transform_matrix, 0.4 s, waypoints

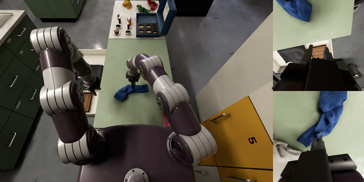R 540 25 223, 1 0 -100, 40 92 0, 5. L 423 273 303, 1 0 -100, -91 41 -1, 40. Base. Head 0 60. Camera 11 2 1024, 50 0 -87, 0 -100 0
right matrix: -0.918 0.395 0.005 0.540 0.395 0.918 -0.003 0.025 -0.006 0.000 -1.000 0.223; gripper: 0.005
left matrix: -0.408 -0.913 0.009 0.423 -0.913 0.408 -0.004 0.273 0.000 -0.009 -1.000 0.303; gripper: 0.040
base: 0.000 0.000 0.000
head: 0.000 1.049

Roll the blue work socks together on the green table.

right matrix: -0.994 0.108 0.004 0.540 0.108 0.994 -0.004 0.024 -0.004 -0.003 -1.000 0.222; gripper: 0.000
left matrix: -0.408 -0.913 0.008 0.423 -0.913 0.408 -0.005 0.273 0.002 -0.009 -1.000 0.303
